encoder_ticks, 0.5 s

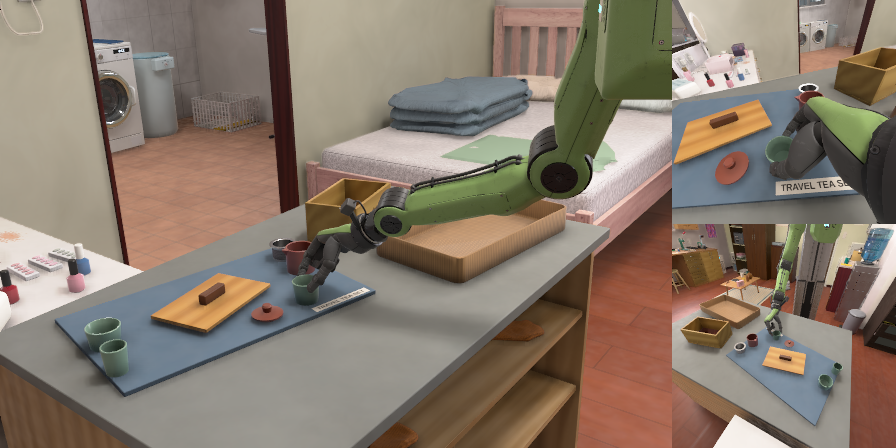R joints 9 16 64 -23 73, 581 -311 53, 52 36 -78, 57 -82 0, 28, tips 15 17 124, 15 76 125, 6 44 70, -10 40 61. Torso joints 878. Base. Camera 205 827 608, 25 -90 -35, -97 -25 -5
2150,2226,2774,1783,2884,28,15,17,124,15,76,125,6,44,70,-10,40,61,878,0,0,2048

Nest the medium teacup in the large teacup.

2130,2239,2858,1716,2900,13,16,28,123,16,64,123,6,44,65,-10,42,57,878,0,0,2048
